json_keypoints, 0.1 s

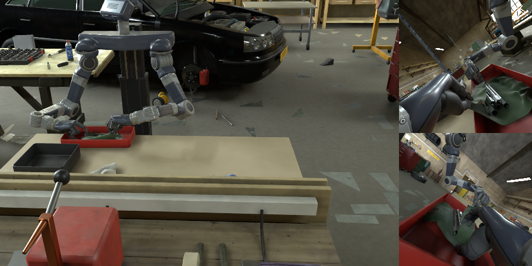R 403 -189 859, 0 58 -82, 0 82 58, 51, tips 15 14 124, 24 80 126, 6 80 125, -10 40 66, -21 39 59. L 444 -13 913, 0 -58 -82, 0 82 -58, 0, tips 16 -37 125, 26 -46 124, 6 -44 123, -10 -43 56, -22 -42 51. Base. Camera 2220 527 1744, -90 -5 -43, -5 100 -1
{"right": {"points": [403.2, -258.2, 956.6, 403.2, -218.0, 838.1, 403.1, -159.8, 879.1], "thumb": [15.1, 13.6, 124.0], "index": [23.8, 79.6, 125.5], "middle": [6.1, 80.0, 125.1], "ring": [-9.8, 40.3, 66.1], "little": [-21.0, 39.0, 59.4]}, "left": {"points": [444.8, 55.6, 1011.4, 444.4, -5.2, 907.5, 444.4, -21.6, 919.0], "thumb": [15.6, -37.1, 125.5], "index": [25.5, -45.8, 124.1], "middle": [6.0, -43.6, 123.4], "ring": [-9.7, -42.7, 56.0], "little": [-21.9, -41.6, 51.1]}, "base": [0.0, 0.0, 0.000]}

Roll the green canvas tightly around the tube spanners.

{"right": {"points": [402.8, -255.1, 954.4, 402.6, -211.9, 837.0, 402.6, -154.8, 879.5], "thumb": [15.2, 13.6, 124.0], "index": [23.8, 79.7, 125.5], "ring": [-9.9, 40.3, 65.5], "little": [-21.0, 39.3, 59.2]}, "left": {"points": [444.8, 55.7, 1011.8, 444.5, -4.9, 907.7, 444.5, -21.6, 919.4], "thumb": [17.7, -66.6, 112.6], "index": [19.2, -35.8, 119.1], "middle": [4.2, -34.7, 117.4], "ring": [-9.8, -42.9, 55.9], "little": [-21.6, -41.6, 51.1]}, "base": [-0.1, 0.0, 0.000]}
